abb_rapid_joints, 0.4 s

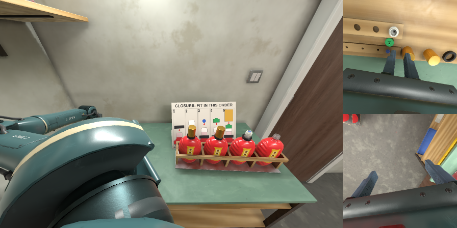R joints -23 125 34 116 -59 82 -140, 377 -299 345, 0 0 -100, 0 100 0, 110. L joints 93 136 -111 84 -90 72 0, 8 691 100, 0 -1 -100, 77 -63 1, 19. Torso joints 447. Base. Head 56 32. Camera 79 74 596, 47 70 -54, 83 -56 0
T_ROB_R: MoveAbsJ [-23.1,124.6,33.5,115.6,-59.0,81.7,-139.7], vmax, fine, tool0;
T_ROB_R: g_MoveTo 110.0;
T_ROB_L: MoveAbsJ [93.2,135.5,-110.6,84.3,-90.1,71.6,-0.1], vmax, fine, tool0;
T_ROB_L: g_MoveTo 19.5;
Set_torso [447.4];
Set_base [0.0,0.0,0.0];
Set_head [56.0,32.4];

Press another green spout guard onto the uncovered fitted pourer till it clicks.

T_ROB_R: MoveAbsJ [-22.8,124.8,33.7,115.3,-58.6,82.2,-139.9], vmax, fine, tool0;
T_ROB_L: MoveAbsJ [94.8,134.3,-113.5,76.4,-88.5,69.9,0.1], vmax, fine, tool0;
Set_torso [441.8];
Set_base [-0.1,0.1,0.0];
